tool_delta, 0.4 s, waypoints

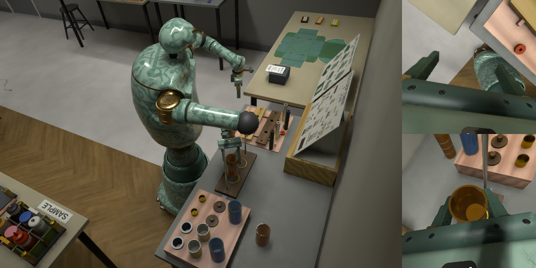R 29 1076 833, 6 64 -77, -100 2 -7, 58. L 114 1119 1448, 0 100 0, -5 0 -100, 110. Base. Camera 1234, -8 72 69, 99 11 0

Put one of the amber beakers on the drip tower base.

R465501528497499502494 L500500500 B500500500
